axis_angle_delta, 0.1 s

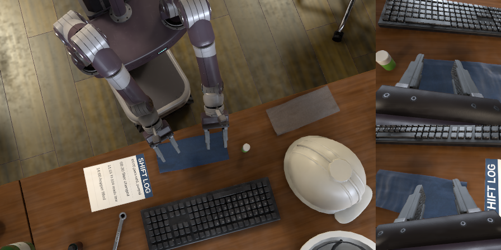R 536 -111 80, 74 2 -67, 2 -100 0, 52. L 593 55 83, 75 -33 -57, -41 -91 0, 52. Camera 724 -134 1418, -18 10 -98, 50 87 -1

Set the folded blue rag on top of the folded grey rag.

right position: 0.1 0.0 -0.4; rotation: 0.50 -0.87 0.01 0.1
left position: 0.0 0.0 -0.4
